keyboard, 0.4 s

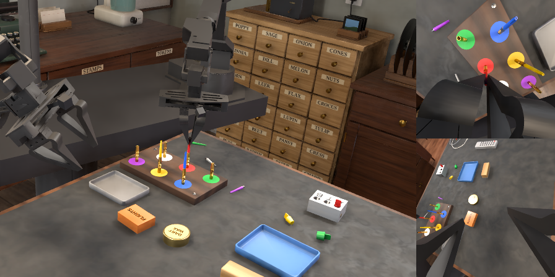R -163 396 747, 64 77 1, -17 15 -97, 66. L 9 503 1067, 0 100 0, -100 0 -4, 3. Camera 597, 4 42 90, 100 -10 0

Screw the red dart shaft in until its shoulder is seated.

L> e4 z15
